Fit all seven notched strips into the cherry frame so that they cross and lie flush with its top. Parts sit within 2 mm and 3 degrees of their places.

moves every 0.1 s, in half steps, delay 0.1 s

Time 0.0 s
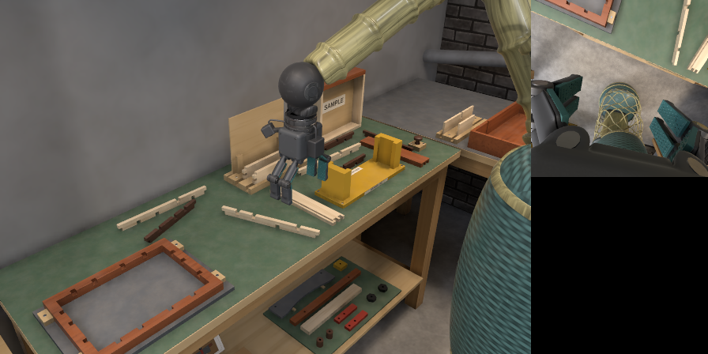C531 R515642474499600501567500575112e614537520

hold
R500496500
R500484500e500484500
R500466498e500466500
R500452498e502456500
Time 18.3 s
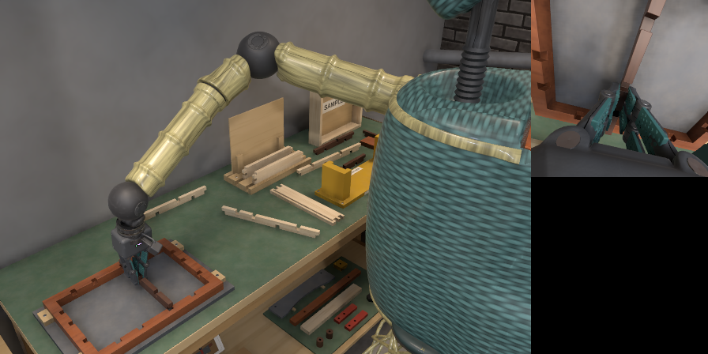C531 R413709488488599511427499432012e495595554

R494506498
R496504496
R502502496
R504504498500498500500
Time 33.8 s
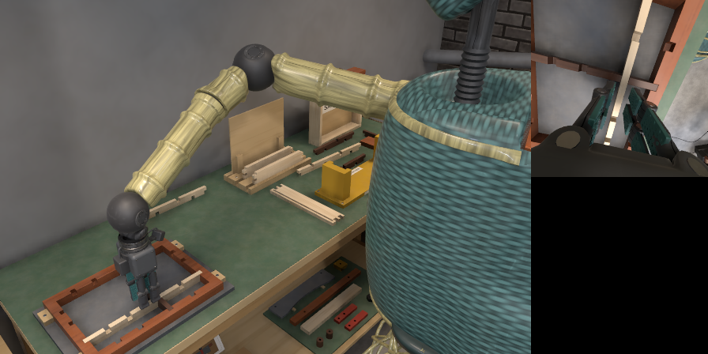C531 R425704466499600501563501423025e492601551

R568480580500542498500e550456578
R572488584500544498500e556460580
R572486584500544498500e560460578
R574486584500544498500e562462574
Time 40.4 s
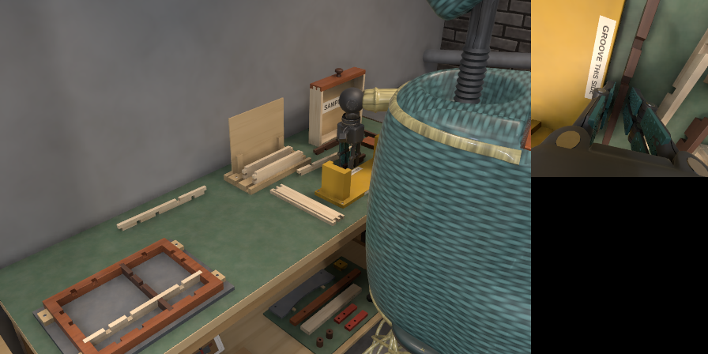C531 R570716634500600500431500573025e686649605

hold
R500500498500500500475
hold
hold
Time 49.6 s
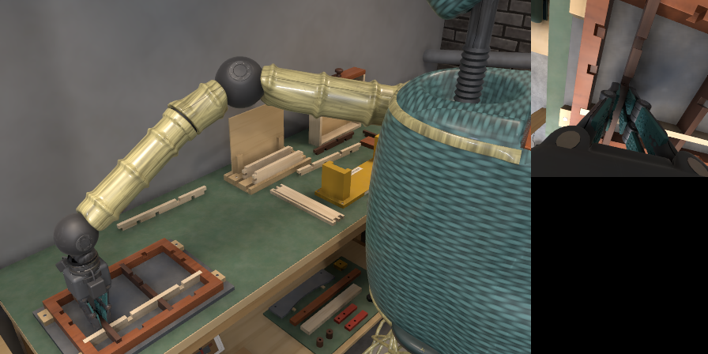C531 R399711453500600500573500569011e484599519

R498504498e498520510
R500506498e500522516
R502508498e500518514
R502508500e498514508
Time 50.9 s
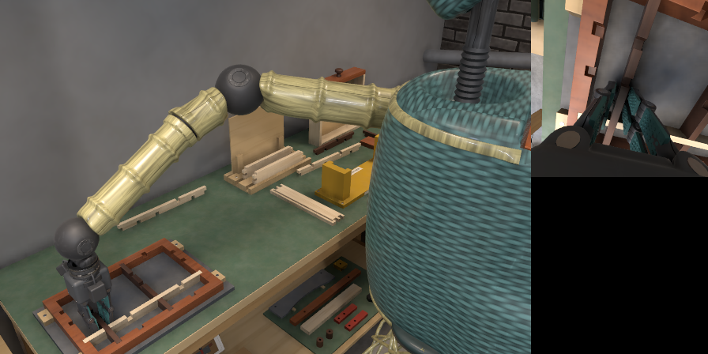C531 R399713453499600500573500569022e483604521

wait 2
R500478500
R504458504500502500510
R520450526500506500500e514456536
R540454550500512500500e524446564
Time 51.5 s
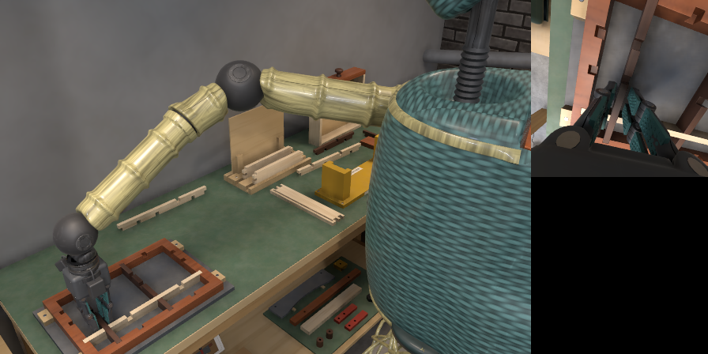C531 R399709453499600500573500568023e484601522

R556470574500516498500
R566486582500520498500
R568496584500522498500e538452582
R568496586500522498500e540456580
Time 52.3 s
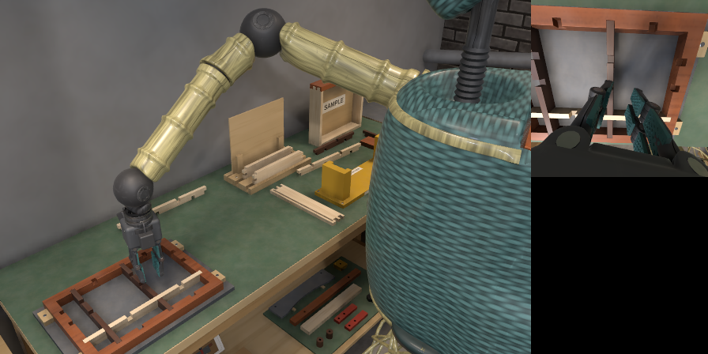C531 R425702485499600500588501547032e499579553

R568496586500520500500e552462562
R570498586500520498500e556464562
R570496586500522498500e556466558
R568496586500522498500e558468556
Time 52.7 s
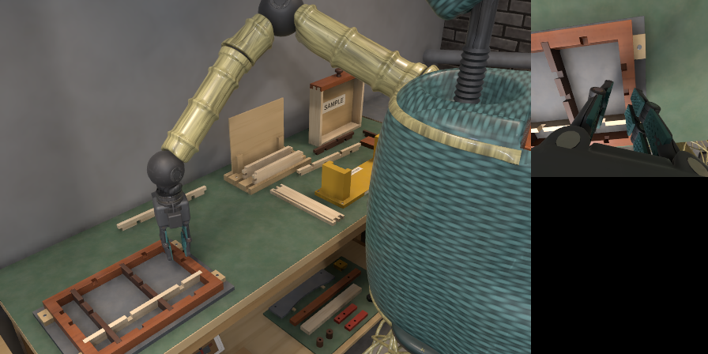C531 R440701504499600500595501532032e511570567

R568496584500520498500e560470554
R568496584502520498500e562472554
R568496586502522500500e564474552
R568496586500522500500e568476550
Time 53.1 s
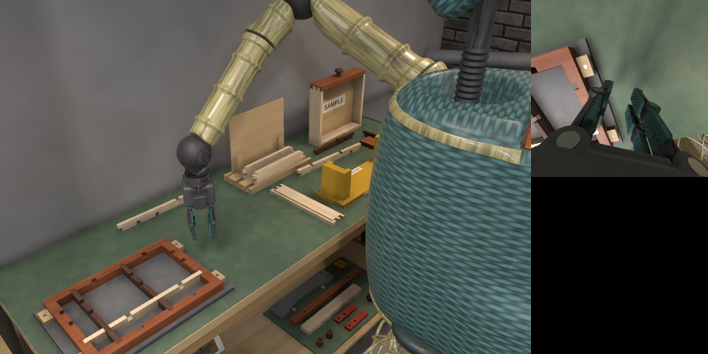C531 R455700522500600500599500517032e524563579

R568498584500520498500e570480550
R568496584502520498500e570482546
R568496584502520498500e572482544
R568496584500520498500e576484544
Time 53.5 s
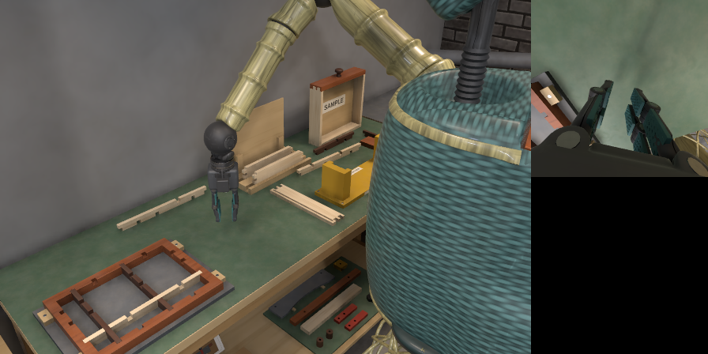C531 R470700541499600500600501501032e540558590

R570496584500522498500e580486544
R568496584502522500500e582488542
R568496584502520500500e584492538
R568496584500520498500e586494536
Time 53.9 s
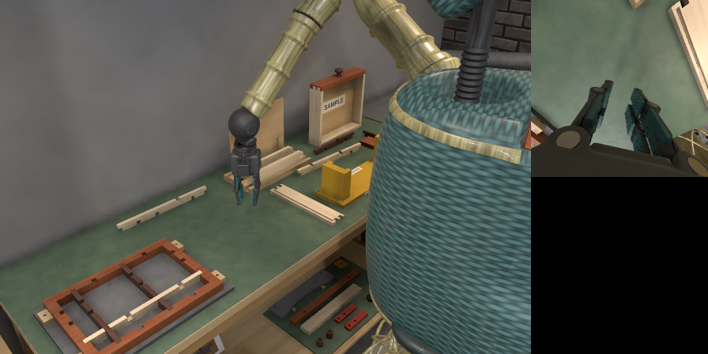C531 R484699559499600500599501485032e557555600

R568496584500520498500e586496534
R568496586502522498500e588498532
R568496584502522498500e590500528
R568496584502520498500e592502524
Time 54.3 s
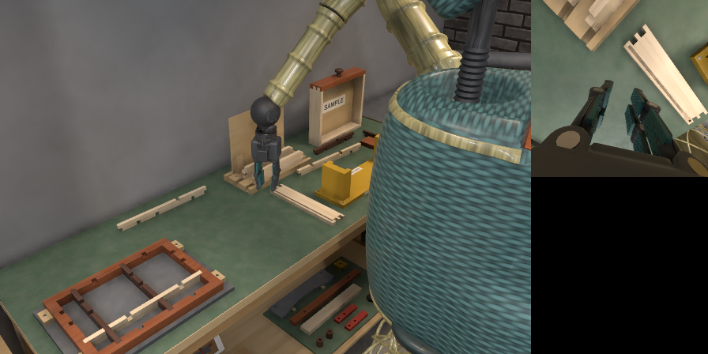C531 R499698578500600500595500470032e577555608

R568496584502520500500e592502520
R568496584500520500500e596508520
R568496584500520498500e592510516
R568496586502522498500e590512512
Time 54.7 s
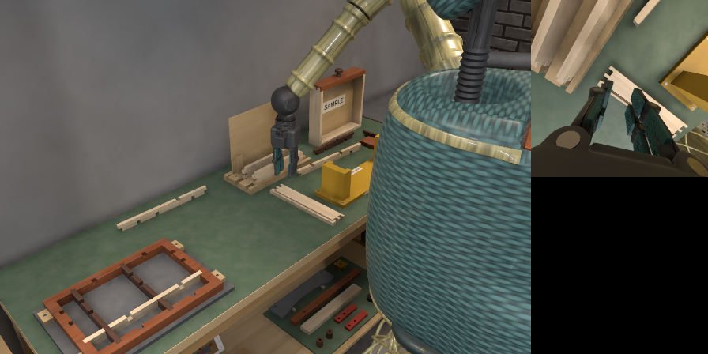C531 R514698596499600499590500456032e599556613

R568494584502522498500e588512508
R568494584502520498500e586512504
R568496586502520498500e582514502
R568496586502522498500e578516500
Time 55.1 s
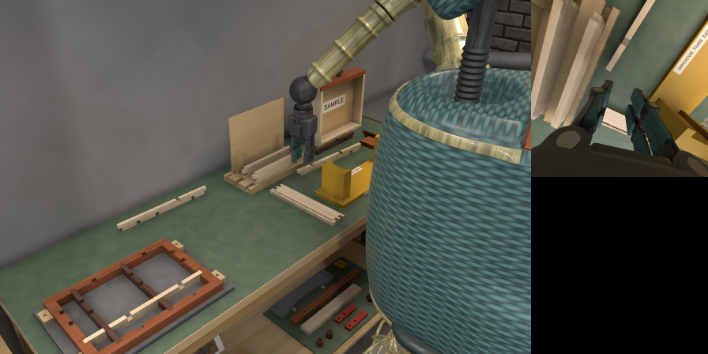C531 R529697614500600499581500442032e619560616

R568494586502522498500e574514496
R566494584502520500500e568514494
R564494582502518500500e560510492
R560496576502518498500e550512494
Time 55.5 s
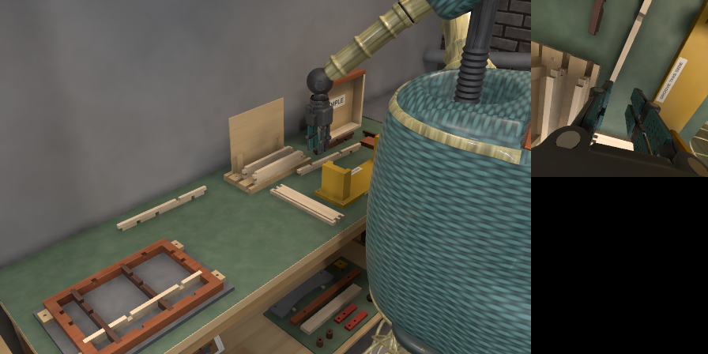C531 R544697632499600499571500430032e636564616

R548502562502516498500e534512496
R536510548502512498500e518510500
R522518530e504512504
R510524514502504498500e494514508
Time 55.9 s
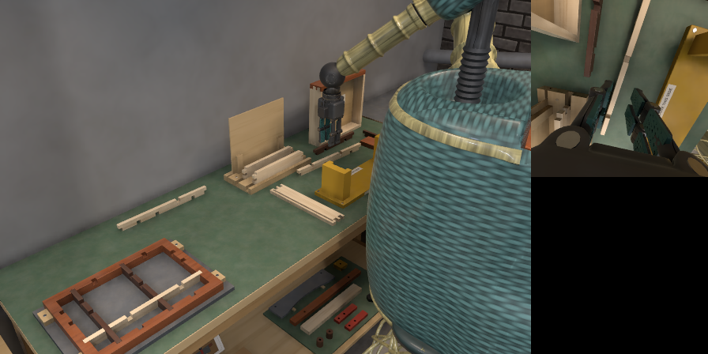C531 R555698646499600499563500422032e645568615

R504524504e490510508
R500518500
R500510498
hold
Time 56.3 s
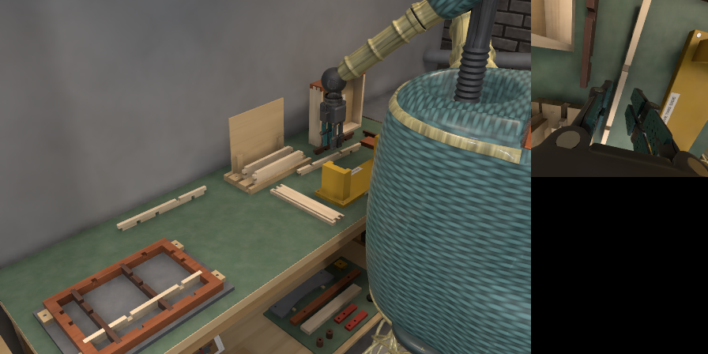C531 R556703648500600500561500421032e644570616

hold
R498498500
hold
hold
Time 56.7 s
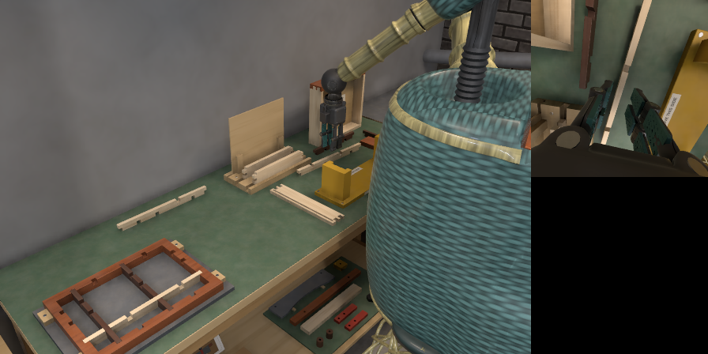C531 R556703648500600500561500421032e644570617

R500498498
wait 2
R504516502
R508534504500498500500
R506546504e494530514
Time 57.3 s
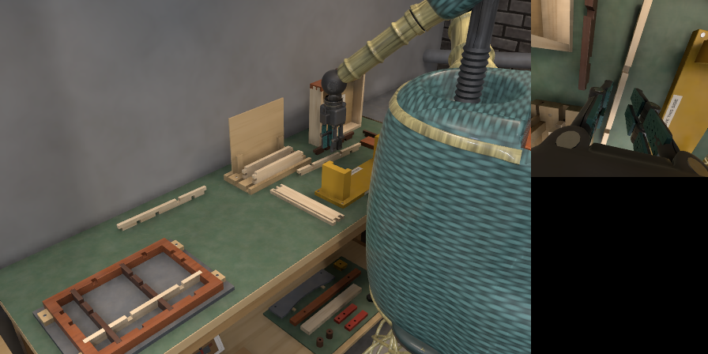C531 R557706648500600500562500421032e643571617

R502548502e494530514
R502540500e490522512
R500524500e490514508
R500510498
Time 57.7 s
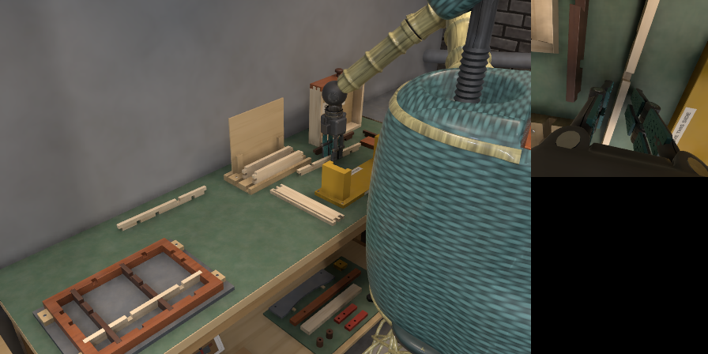C531 R557715649500600500562500422032e641576620

R500502496
hold
R500498498500500500468
hold
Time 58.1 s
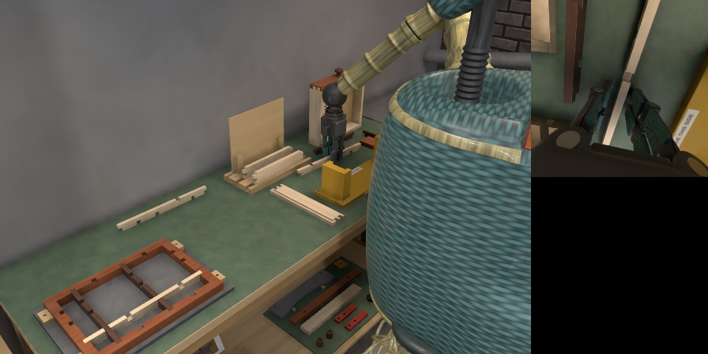C531 R557716649500600500562500422032e641577620

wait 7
R500498498
hold
hold
R498476496
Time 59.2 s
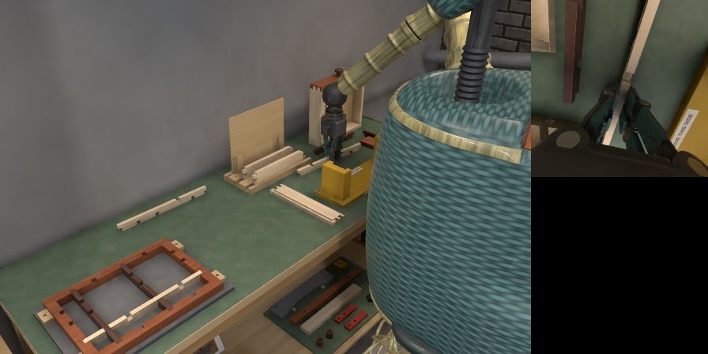C531 R557716649500600500562500422011e641577620

R492454492500496500500e512478488
R474440474500486500500e504472488
R454440450500474500500e488468490
R436446432500464500500e470466492
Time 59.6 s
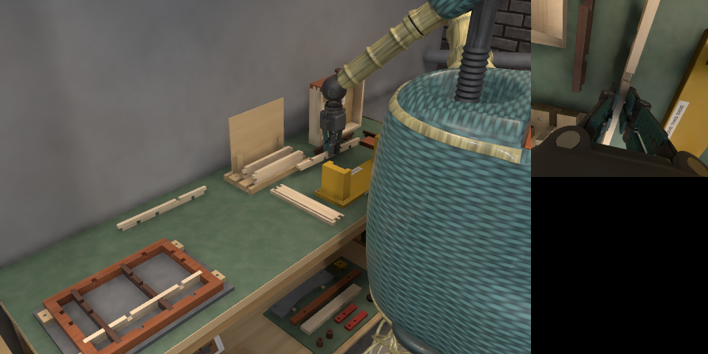C531 R555708647500600500566500425011e642573618

R428456424500458500500e460476498
R426460422498456500500e454480500
R426460422498456500500e452480500
R428464422498458500500e448480498
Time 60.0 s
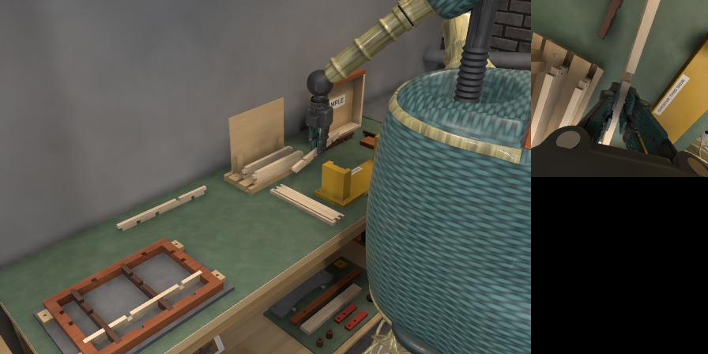C531 R541698631500600501585500447011e634566617

R426464424498458502500e442478496
R424472420498456502500e434480496
R424482418498454500500e424484498
R422492418498454500500e416490498
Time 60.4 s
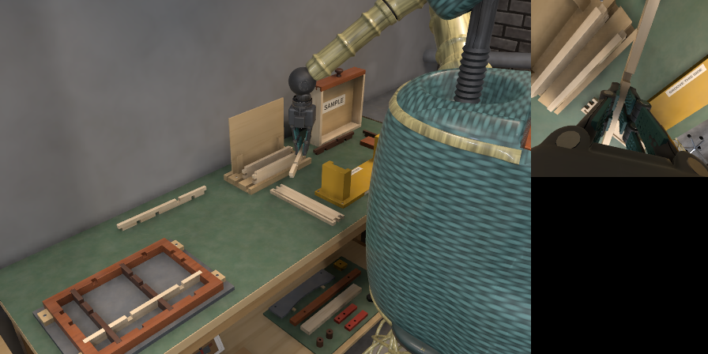C531 R525691614500600500597500477011e620560616

R422498420498454502500e412492496
R422500418498454502500e410494492
R422500416498454502500e410498490
R420500416498454502500e408500486
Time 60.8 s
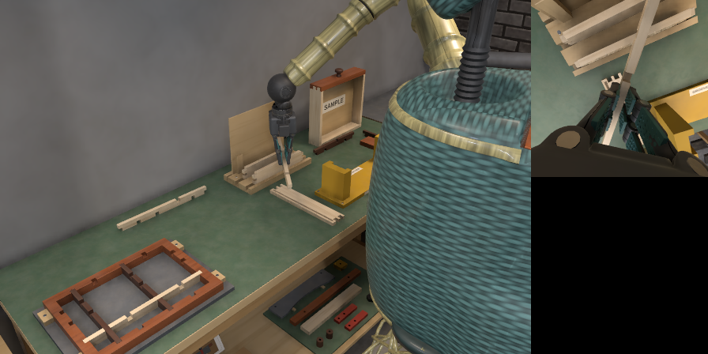C531 R509690597501600500599499512011e600558615

R420500418498454502500e408502484
R422500418500454502500e410504480
R422500418500454502500e410506478
R422500418498454502500e410510476
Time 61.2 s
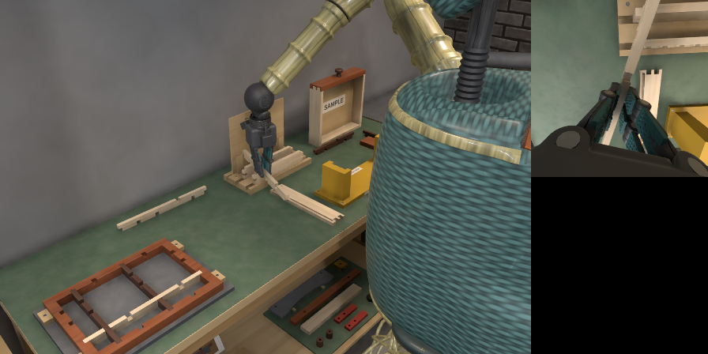C531 R492690579501600500589499545011e580558610

R420500418498456502500e412512474
R420502420498456502500e414516470
R422502420498454502500e414518466
R422502418498454502500e416520466
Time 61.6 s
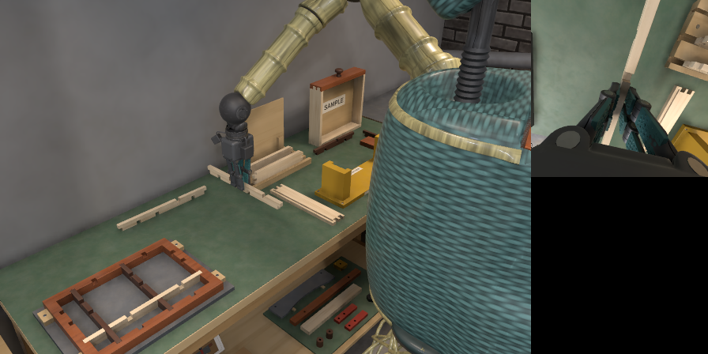C531 R475690561500600500569499572011e560560604

R422500418500454502500e418524464
R422502418500454500500e418526460
R422502418500454500500e420528458
R422502420498454502500e424530456
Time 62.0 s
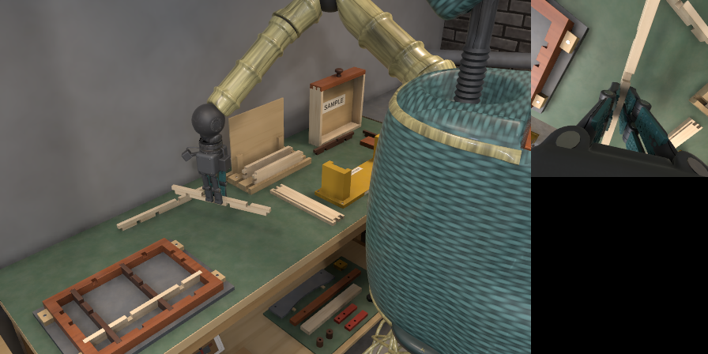C531 R459690544501600500540499592011e541565596

R424502420498454502500e428530454
R424502420500456502500e428534452
R422502418500456502500e430536450
R424502418500454502500e432538446
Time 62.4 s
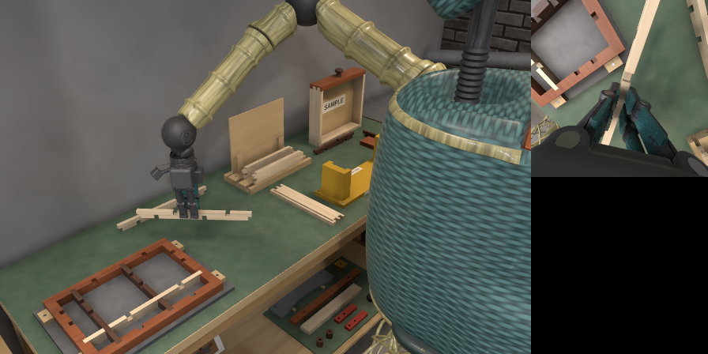C531 R442691526501600500507500600011e525571585

R424502418498454502500e434538442
R424502418498454502500e436540440
R424502418500456502500e438542436
R422502418500456502500e440544432
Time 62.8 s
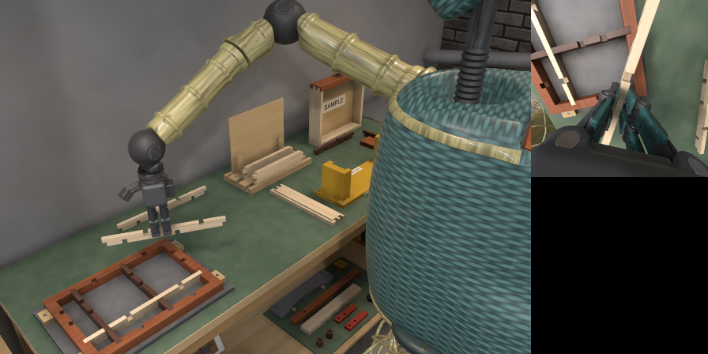C531 R425691508501600500473500596011e510580573

R424502420500454502500e442544428
R428504424500456502500e448544430
R434510430500462502500e454544432
R454528452500474502500
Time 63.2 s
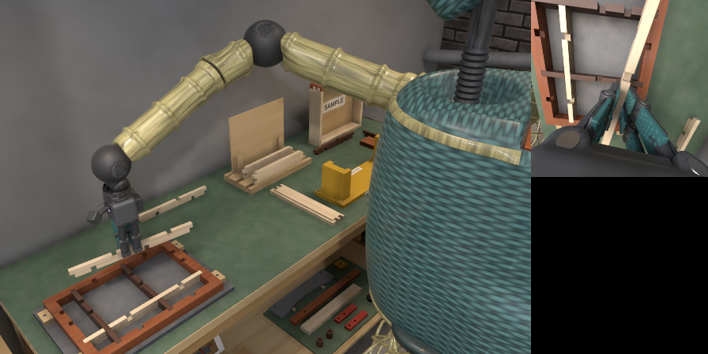C531 R409692491501600500442500582011e497590557

R474544474500484502500
R490546492
R498536502
R502528502
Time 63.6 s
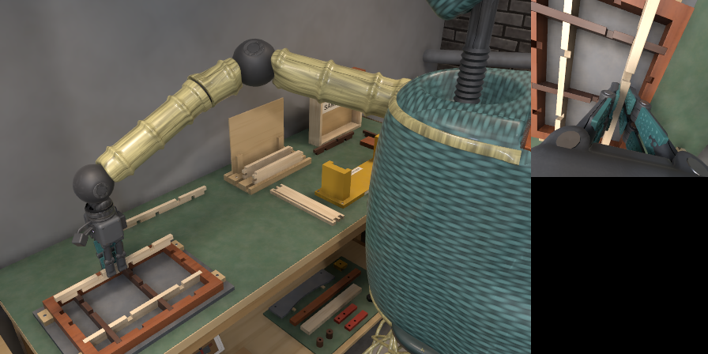C531 R402700483500600500431500573011e492598549

R502520500
R500512500e498514502
hold
hold
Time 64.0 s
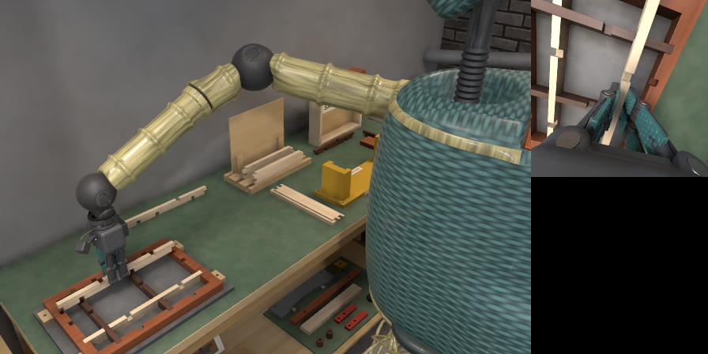C531 R402705483500600500431500573011e491601549

hold
hold
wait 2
R500500502
hold
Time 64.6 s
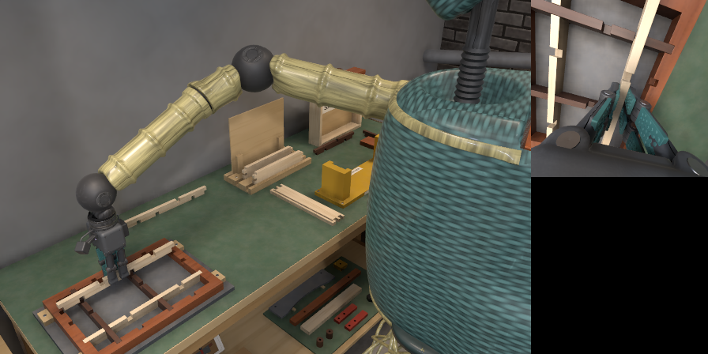C531 R402705484500600500432500573011e491601549

hold
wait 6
R502504500
R504510502500500502500
R500510502
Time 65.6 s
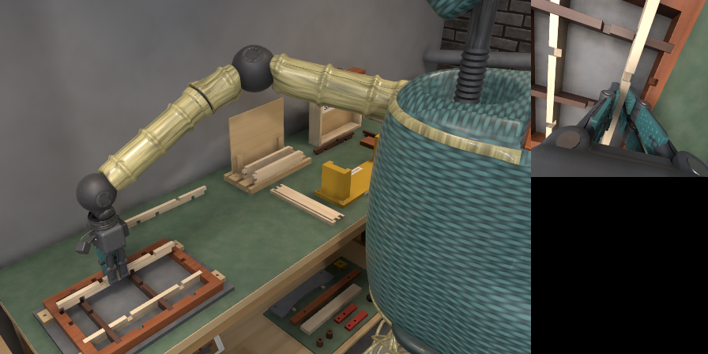C531 R402705484500600500432500573011e491601549

R496506502
R496504498
R500504494
R502506494
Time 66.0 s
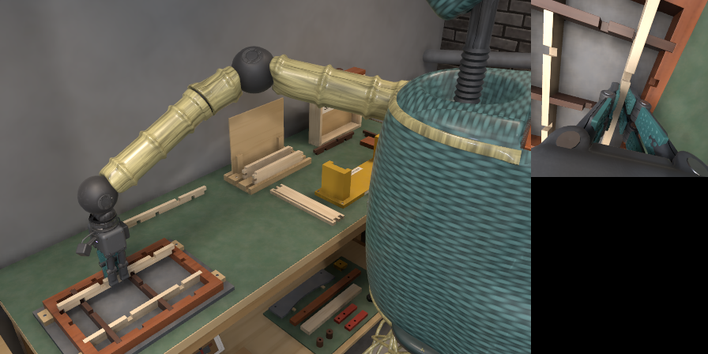C531 R402707484499600500432499573011e491602549

R504508496
R504510500
R502510504
R498506504
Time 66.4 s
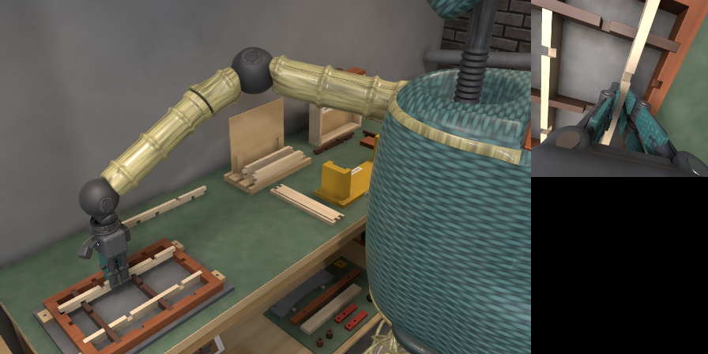C531 R402709484499600500432499573011e491603549

R496504502
R496502498
R498502496
R502504496
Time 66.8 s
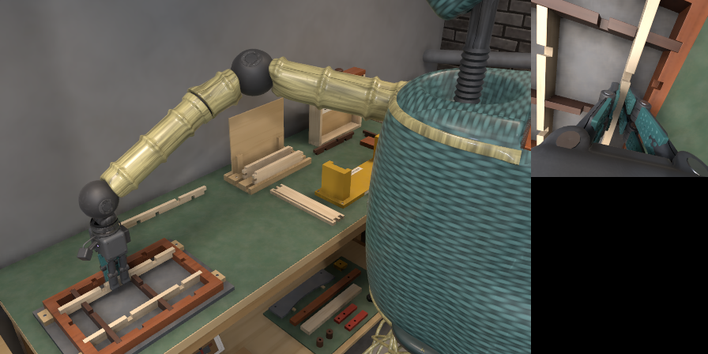C531 R402710484499600500431500573011e491604549

R504504496
R502504500
R502502502
R500502502
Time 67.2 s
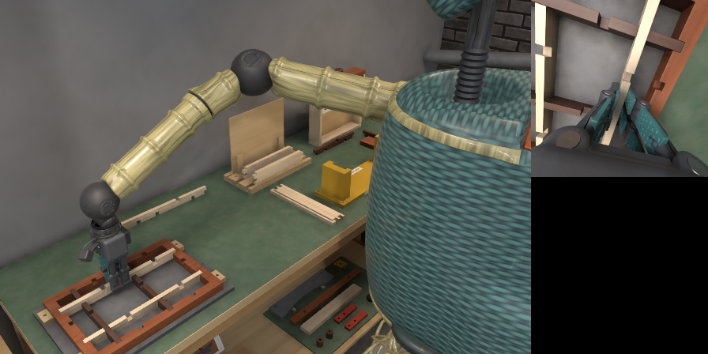C531 R402710484499600500431499573011e491604549

R498504502
R498506500
R498506498
R500506498
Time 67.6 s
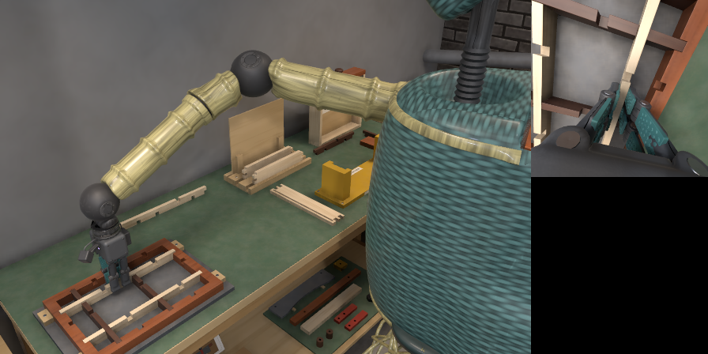C531 R402711484499600500431499573011e490604548

R500508500
hold
hold
R500502500500500500511
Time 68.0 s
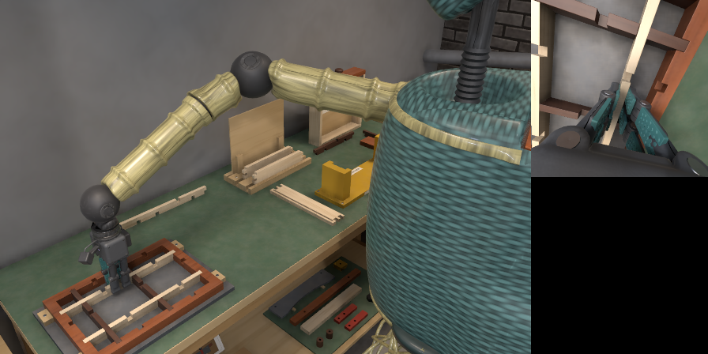C531 R402712484499600500432499573011e490605548

hold
R500500500
hold
hold
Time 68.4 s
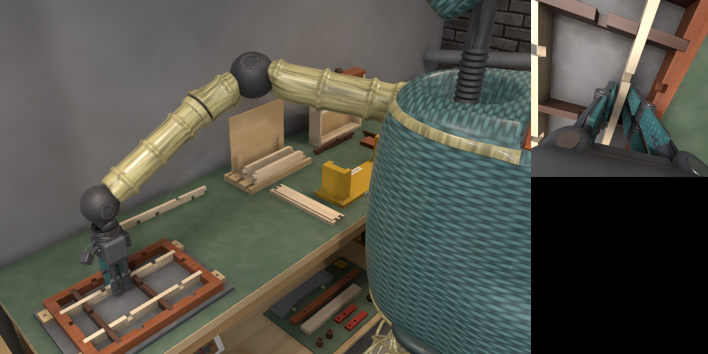C531 R402713484499600500432499573022e490605548

hold
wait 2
R502478500e504494508
R506458506500502500503
R524448528498514500500
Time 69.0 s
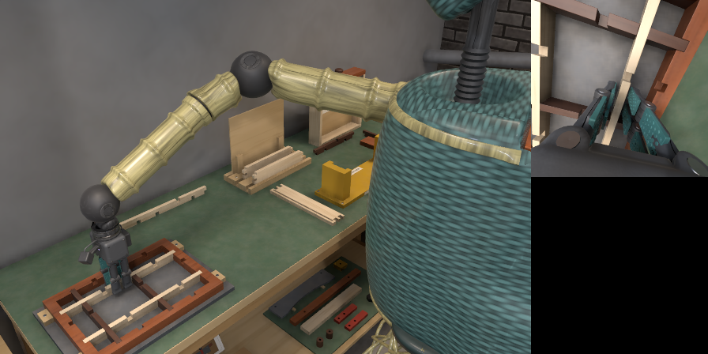C531 R402711484499600500432499573022e491604549

R546454552498526498500e538446560
R564468572498534498500e546450574
R572484580498540496500e554458582
R576492584496542496500e558462582
